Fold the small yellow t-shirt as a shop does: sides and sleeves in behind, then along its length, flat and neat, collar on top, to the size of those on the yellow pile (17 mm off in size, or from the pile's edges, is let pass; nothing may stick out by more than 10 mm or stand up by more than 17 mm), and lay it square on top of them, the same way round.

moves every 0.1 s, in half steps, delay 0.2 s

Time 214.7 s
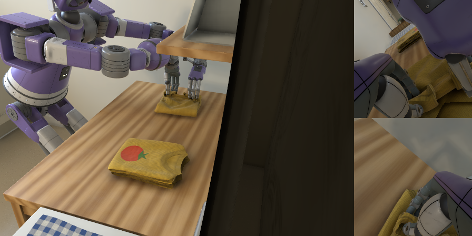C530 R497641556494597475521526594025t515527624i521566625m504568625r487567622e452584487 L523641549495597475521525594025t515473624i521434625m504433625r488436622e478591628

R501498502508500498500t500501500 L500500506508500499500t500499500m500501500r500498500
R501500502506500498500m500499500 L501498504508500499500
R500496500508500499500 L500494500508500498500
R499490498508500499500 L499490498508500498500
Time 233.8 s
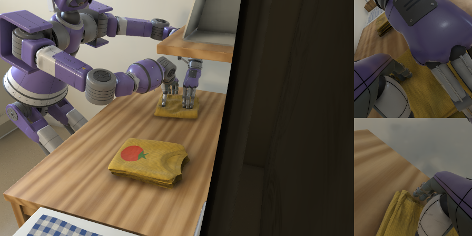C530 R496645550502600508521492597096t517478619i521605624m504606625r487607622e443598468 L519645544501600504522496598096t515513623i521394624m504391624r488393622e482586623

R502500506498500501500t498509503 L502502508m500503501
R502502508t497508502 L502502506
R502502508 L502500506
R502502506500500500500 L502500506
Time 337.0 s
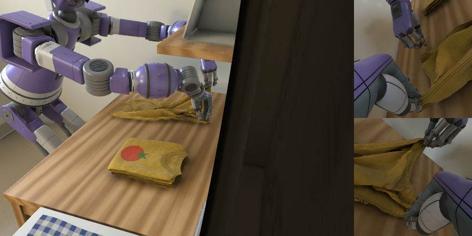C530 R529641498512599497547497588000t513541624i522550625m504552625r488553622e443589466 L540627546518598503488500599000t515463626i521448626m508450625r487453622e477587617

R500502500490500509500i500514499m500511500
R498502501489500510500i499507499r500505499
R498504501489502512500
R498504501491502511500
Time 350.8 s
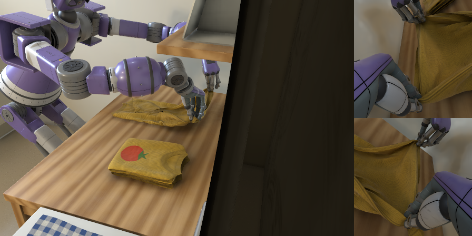C530 R519628476512599492557500582000t515540626i522553626m506551626r488547622e430584446 L542626537517598503488500599000t515463626i521448626m508450625r487453622e479587609

R496490489498502501500
R498494492 L500498500
R499498496 L500498500
R499498496
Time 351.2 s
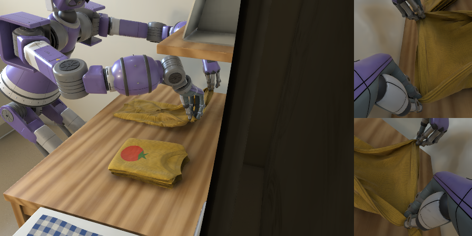C530 R518626474512599492558500581000t515540626i522553626m506551626r488547622e429583445 L542625537517598503488500599000t515463626i521448626m508450625r487453622e480586609

hold
R500500500
hold
hold
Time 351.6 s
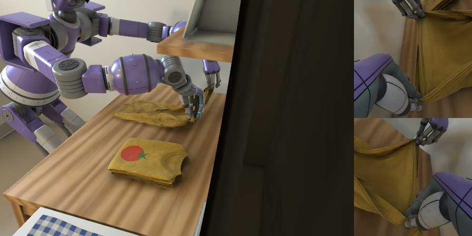C530 R518626474512599491558500581000t515540626i522553626m506551626r488547622e429583445 L542625537517598503488500599000t515463626i521448626m508450625r487453622e480586609

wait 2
L502500499
R502502499499500498500 L501502497499500498500
R506502500 L502502493
R506504500 L504504492
R509504501 L505504490
R511506501 L504506486501500497500
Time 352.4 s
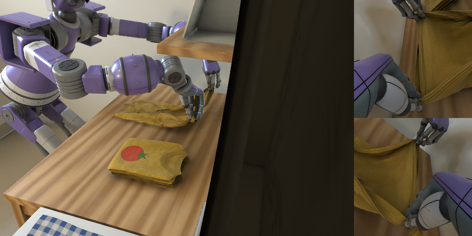C530 R519627474512599491558500581000t515540626i522553626m506551626r488547622e429583446 L542625536518598502488500599000t515463626i521448626m508450625r487453622e480587608

R511506501 L504506486
R509508501497500499500 L504506486499500498500
R511508501 L506506486499500496500
R511508503499500498500 L506506486
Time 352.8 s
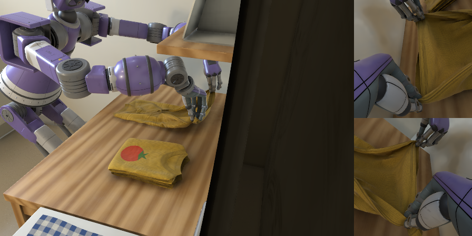C530 R521628474512599491558500581000t515540626i522553626m506551626r488547622e431584448 L543627533519598503488500599000t515463626i521448626m508450625r487453622e480587605

R511508503 L505506488501500497500
R509508501 L505508488
R509508503499500498500 L505508488
R509508501 L505508490499500498500
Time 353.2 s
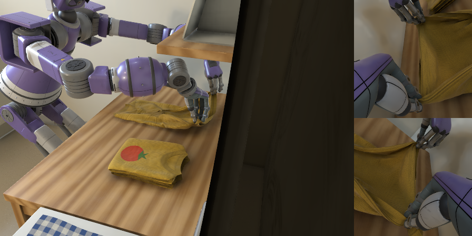C530 R524630474513599490558500581000t515540626i522553626m506551626r488547622e433585450 L545628530521598503488500599000t515463626i521448626m508450625r487453622e480587602

R509510503 L507508489
R510512505 L507510489501500497500
R511514503497500499500 L505512490501500496500
R511514503 L505514490
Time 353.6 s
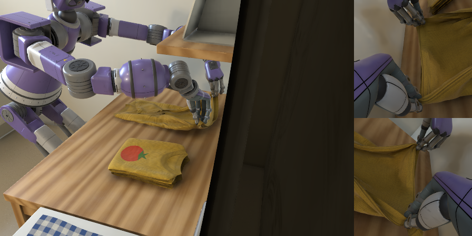C530 R526632475514599490558500581000t515540626i522553626m506551626r488547622e435586452 L546630528522597503488500599000t515463626i521448626m508450625r487453622e481588599

R509514503499500498500 L507512489e500498487
R509514503499500498500 L507512489499500498500
R509514501 L506510492
R509512503 L506512494501500497500
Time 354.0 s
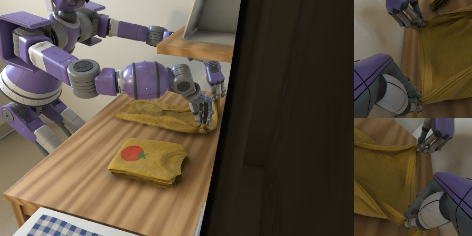C530 R528635475515598489558500581000t515540626i522553626m506551626r488547622e436587454 L547632526524597503488500599000t515463626i521448626m508450625r487453622e481588597

R508510504499500498500 L504510494
R505510503 L502508493499500498500
R504508501 L503504495499500498500
L501502497
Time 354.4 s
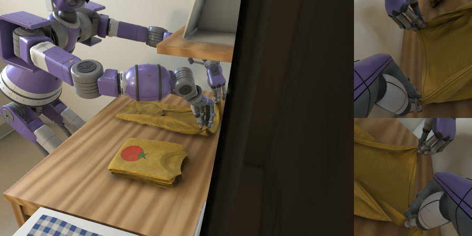C530 R530637476516598489558500581000t515540626i522553626m506551626r488547622e437588456 L549635524526597503488500599000t515463626i521448626m508450625r487453622e481589595

L502502499
hold
hold
hold
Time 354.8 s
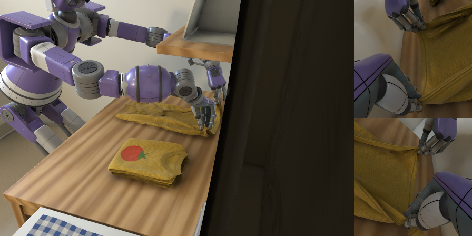C530 R530638476516598489558500581000t515540626i522553626m506551626r488547622e438588456 L549635524526596503488500599000t515463626i521448626m508450625r487453622e481589594

R501500502 L499500498
L499500496
R501502504 L498502494
R502502506 L499502490
R504502507 L498502488501500497500
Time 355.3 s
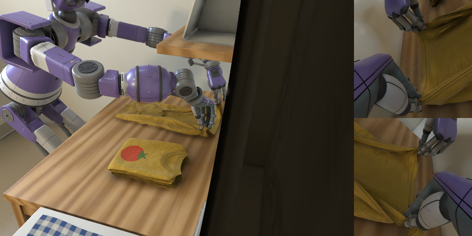C530 R530638477516598489558500581000t515540626i522553626m506551626r488547622e438588457 L549635523526596503488500599000t515463626i521448626m508450625r487453622e481590594

R504502507 L498502486
R502500508 L498504486
R502502508e503492501 L498504486
R503502510e503492503 L496504489499500498500
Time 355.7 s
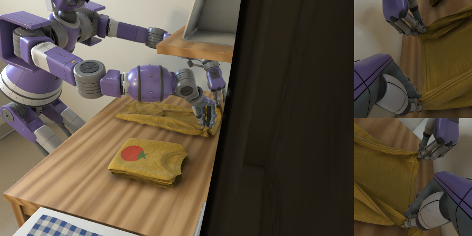C530 R531639478516598489558500581000t515540626i522553626m506551626r488547622e439589458 L548636520528596504488500599000t515463626i521448626m508450625r487453622e481590592

R504502507 L496504489
R502504508 L496506487
R502506508 L498506486499500498500
R503506510 L498508486
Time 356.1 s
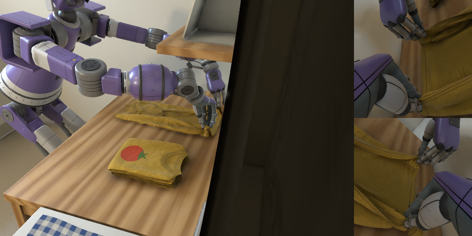C530 R532639480516598489558500581000t515540626i522553626m506551626r488547622e439588459 L548637517528596503488500599000t515463626i521448626m508450625r487453622e480590590

R503506510 L496510487501500497500
R503508510497502499500 L496512487
R503510510 L498512486
R502510508499500498500 L498512486499500498500
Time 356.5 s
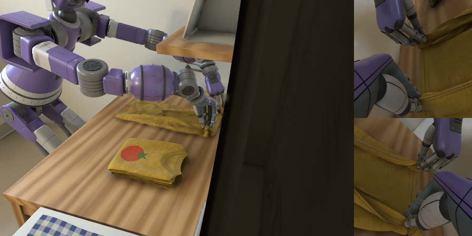C530 R532641482516598488558500581000t515540626i522553626m506551626r488547622e440588460 L547639514530595504488500599000t515463626i521448626m508450625r487453622e480591588

R502508508 L496512487
R502506508 L496510489
R504506507499500498500 L497508490
R504506505 L498506492499500498500
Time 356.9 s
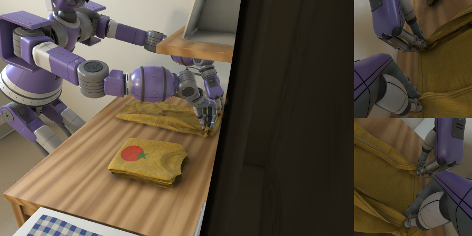C530 R533642484517598488558500581000t515540626i522553626m506551626r488547622e440589461 L546642511531595504488500599000t515463626i521448626m508450625r487453622e480592586

L499504496
hold
L500500500
hold
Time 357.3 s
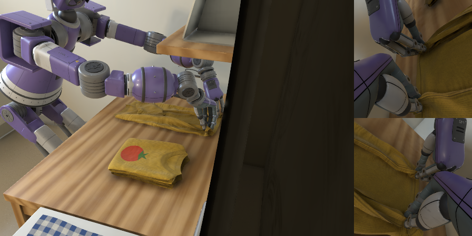C530 R533643484518598487558500581000t515540626i522553626m506551626r488547622e440590461 L546643510531595503488501599000t515463626i521448626m508450625r487453622e479593585

hold
L499500498
L501502496
L500502494496500499500
L500504494494500500500
L502504493494500500500
L501504489493500498500
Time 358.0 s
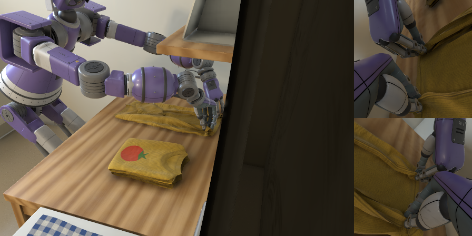C530 R533643484518598487558500581000t515540626i522553626m506551626r488547622e440590461 L546643509531595501488503599000t515463626i521448626m508450625r487453622e479594585

L500506487493500498500
L499506490494500500500
L499504490492500501500
L499502492494500500500
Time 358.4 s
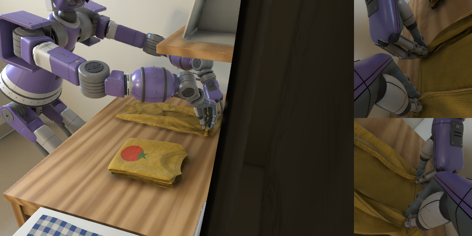C530 R533643484518598487558500581000t515540626i522553626m506551626r488547622e440590461 L546644506532595496488508599000t515463626i521448626m508450625r487453622e479595584

L500502494496500499500
L500502494
L501502497497500499500
hold
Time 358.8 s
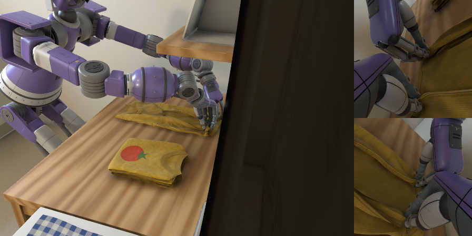C530 R533643484518598487558500581000t515540626i522553626m506551626r488547622e440590461 L546644505532594493488511599000t515463626i521448626m508450626r487453622e478597584

hold
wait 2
Lt505461480i498523489m497509494r500499500
L501500502t502477489i499510495m496501497r500493500
L501500504t500498497i500495499m497491500r499483502
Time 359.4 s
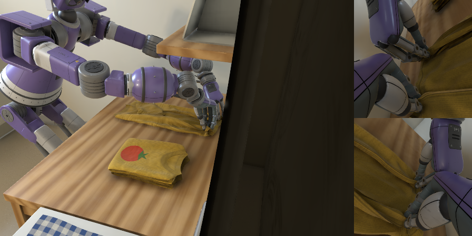C530 R533643484518598487558500581000t515540626i522553626m506551626r488547622e440590461 L546645505533594492488512599000t515463626i521448626m508450625r487453622e478597584

L502502506t500508499i500493498m499487500r500487500
L502502506t500511500i500487499m499487500
L502500506t500512501i500488500m499492500r501495499
L501498504t500504500i500494500m499498500
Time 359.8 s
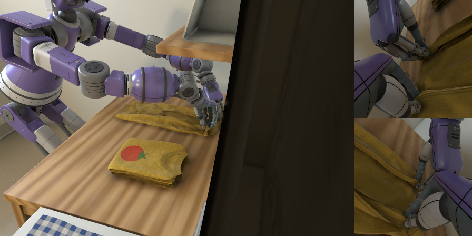C530 R533643484518598487558500581000t515540626i522553626m506551626r488547622e440590461 L547645506533594492488512599013t515467624i521441625m505438625r487439622e478597585

L501498502i500500501r500497500
L500496500
L501494502
L501492502
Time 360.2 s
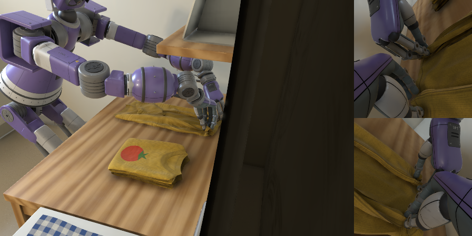C530 R533643484518598487558500581000t515540626i522553626m506551626r488547622e440590461 L547644506533594492488512599021t515471624i521435626m504436625r488435622e478597586

L499490504
L499484504501498502500
L499480504
L498478507503498501500e506482513
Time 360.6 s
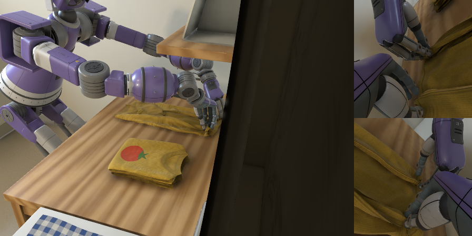C530 R533643484518598487558500581000t515540626i522553626m506551626r488547622e440590461 L547642507532594493488512598020t515471624i521436626m504436625r487435622e479596587

L499476509503496501500
L499474509
L497476505501498502500
L498478507501498502500
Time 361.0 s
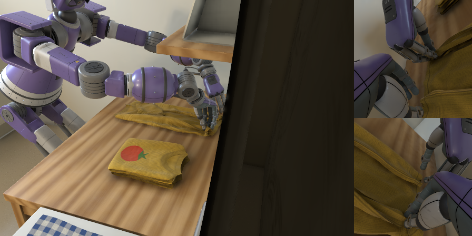C530 R533643484518598487558500581000t515540626i522553626m506551626r488547622e440590461 L546637509532595494485511598020t515471624i521436626m504436625r487435622e480593590

L497482505501498502500
L499486504
L501490502500498500500
hold
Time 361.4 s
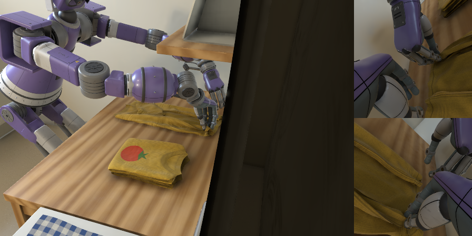C530 R533643484518598487558500581000t515540626i522553626m506551626r488547622e440590461 L546633510531595495484510598020t515471624i521436626m504436625r487435622e480591591

hold
hold
L499500503t500503500i500497499m500497500r500497500
L499498504501498502500t500506500i500494499m500494500r500494500
L500496506501494504500m500494500r500494500
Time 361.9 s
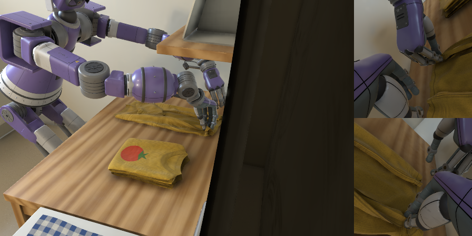C530 R533643484518598487558500581000t515540626i522553626m506551626r488547622e440590461 L546632510531595495483510598021t515471624i521435626m504435625r487435622e480590592

L501494508501490504500i500496500
L499494511501488504500
L499494515499486504500
R501500502 L499492515500486506500
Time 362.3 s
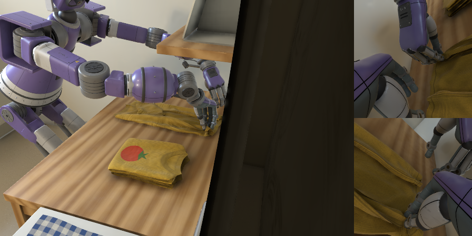C530 R533643484518598487558500581000t515540626i522553626m506551626r488547622e440590461 L546631512529596498476509597032t515477624i521430625m504429625r487429622e481589593

L499492517500486506500
R501500504 L499490517500484506500
R504500505 L499490517500482506500
R504500507 L499490517500484506500
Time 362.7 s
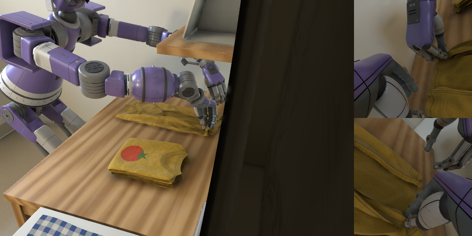C530 R533643485518598487558500581000t515540626i522553626m506551626r488547622e440590461 L545629516524597501465508593032t515477624i521430625m504429625r487429622e481588596

R504500505 L499490517500484506500
R504500505 L499492517501484508500
R504500507 L500492515500486506500e499490511
R504500507 L500494513499488504500e501488510
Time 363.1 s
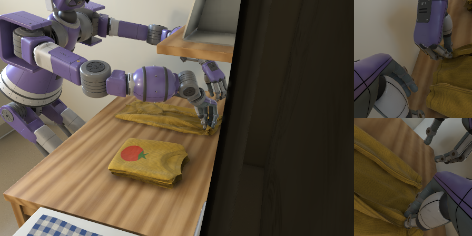C530 R534643486518598487559500581000t515540626i522553626m506551626r488547622e441590462 L545627520519598503453506588032t515477624i521430625m504429625r487429622e481587599

R504500507 L499494511499490504500
L500496506499494503500
R503500501 L499498503499496503500
hold
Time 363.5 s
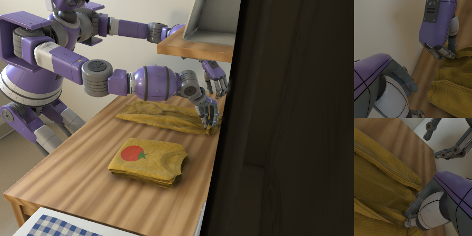C530 R535643488518598487558500581000t515540626i522553626m506551626r488547622e442590464 L545626522516599504447505585032t515477624i521430625m504429625r487429622e481585600

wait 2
R501500502t504537480i498479489m499488493r500501500
R503500503t502519491i499493496m499498496r499508501
R504500505t500497497i500506499m498510499r500513500
R504500505t500489499i500513501m498512500r500516500 L501500502
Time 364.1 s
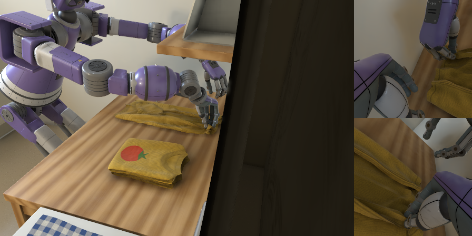C530 R535643488518598487558500581000t515540626i521553626m507551626r488548622e443590465 L544626522515599504446505584032t515477624i521430625m504429625r487429622e481585600

R504500505t500486499i499511499m498513500
R504500505t500488501m499508500
Rt500496501i500501499m499502500
R501498502
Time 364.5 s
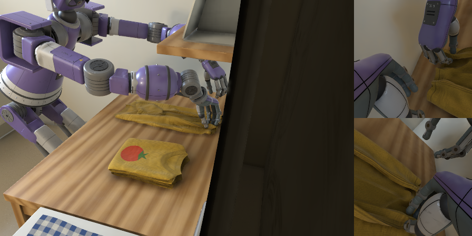C530 R536643489518598487558500581019t515531624i521565626m504564625r487564622e443590466 L545626522515599504446505584032t515477624i521430625m504429625r487429622e481585601

R500496500
R500494500t500501500i500499500
R500490500
R497488499
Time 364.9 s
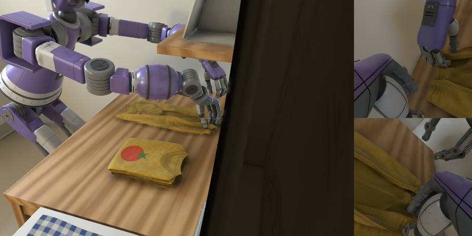C530 R536643489518598487558500581022t515529625i521565625m504565625r487565622e443589466 L544626522515599504446505584032t515477624i521430625m504429625r487429622e481585601

R495484497
R493482498501500502500
R493478498
R493476498
